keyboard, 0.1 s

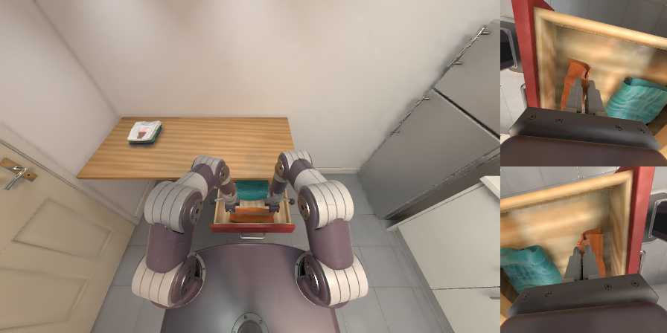R 121 886 384, 0 100 -1, 0 -1 -100, 7. L -100 886 386, 0 100 0, 0 0 100, 12. Base. Head 0 52. Camera 1655, 0 79 62, 100 0 0

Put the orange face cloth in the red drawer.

R> f5 w4 x3 L> d1 f5 w5 x5
